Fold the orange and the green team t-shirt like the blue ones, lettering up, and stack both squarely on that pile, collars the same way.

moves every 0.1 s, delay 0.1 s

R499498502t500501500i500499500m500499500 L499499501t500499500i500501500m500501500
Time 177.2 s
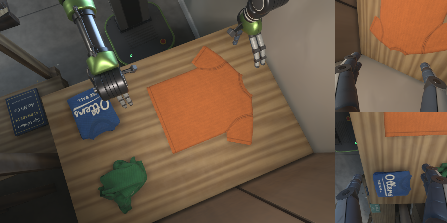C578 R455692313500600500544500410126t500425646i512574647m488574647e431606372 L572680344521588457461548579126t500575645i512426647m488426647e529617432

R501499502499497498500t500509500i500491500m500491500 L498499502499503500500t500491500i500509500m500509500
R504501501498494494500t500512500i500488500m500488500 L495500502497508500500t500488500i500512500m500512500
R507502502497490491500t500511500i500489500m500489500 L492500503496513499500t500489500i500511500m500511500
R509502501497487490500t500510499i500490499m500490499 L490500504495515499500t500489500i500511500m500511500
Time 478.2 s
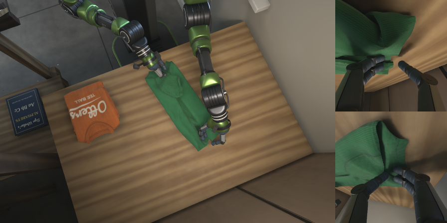C578 R495736347546588490474524593010t500486645i512513646m488512646e395710416 L545735267481586452579484441029t500524645i512478647m488477646e528693389

R508503506 L488503495
R508503505i500513504 L489502495
R507503505 L489502496
R506503504 L492502497i500493502
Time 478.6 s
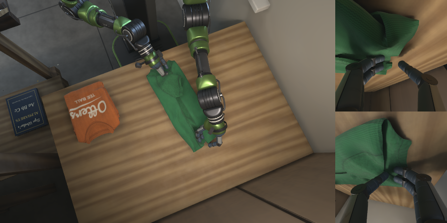C578 R497736348546588490474524593010t500486645i512514646m488512646e396711414 L541736265481586452579484441030t500524645i512478646m488477646e527692387

Ri500512504
Ri500511504
hold
hold
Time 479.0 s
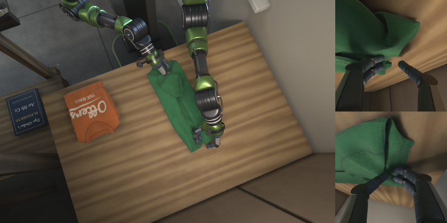C578 R498736349546588490474524593010t500486645i512515647m488512646e396711414 L540735264481586452579484441030t500524645i512477646m488477646e526691387

R501497501t500492500i500519503m500509500 L499496502t500499500i500499500
R501491501t500491500i500522503 L499490502t500495499i500504499m500504499
R500485501i500522502m500508500 L499485503t500498500i500502500m500501500
R499482501i500516501 L500481503t500494498i500506499m500505499
R499481501i500501499 L501482504t500502501i500499501m500499501
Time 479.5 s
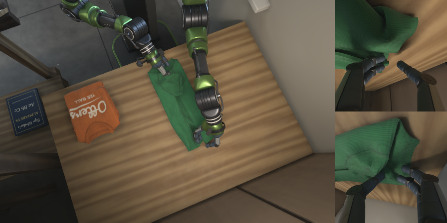C578 R498732349546588490474524594034t500478645i512535649m488521646e396711413 L540732264481586452579484441024t500521645i512480646m488479646e526692387

R499482500i500489498 L502484503500501500500
R500484497500499501500i500487498 L503487503502503499500
R500485493500499503500i500490498 L504489503504505497500i500499500
R501486485501499504500i500495499 L507490505505507496500
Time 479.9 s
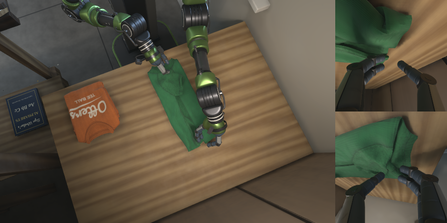C578 R498727348545589490473524593029t500477645i512524647m488522646e399712412 L541728265481587454578485439027t500523646i512478647m488478647e527692387

R502487478501499505500 L509491506506508495500
R503487470501499505500 L511492508506508495500
R504487464501498505500 L512492508506508495500
R506487458501498505500 L514492508506507495500
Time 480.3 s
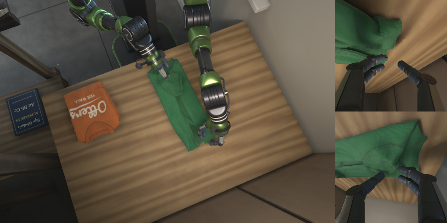C578 R499723339541591492471521593028t500477645i512523647m488522646e410714407 L544725267482591462571485431027t500523646i512478647m488478647e528690386

R507488453500499505500 L515492508506507496500
R508489450500499505500 L514493508506508496500
R509490449500499505500 L514494509506508496500
R511491448501499504500 L512495508505508495500
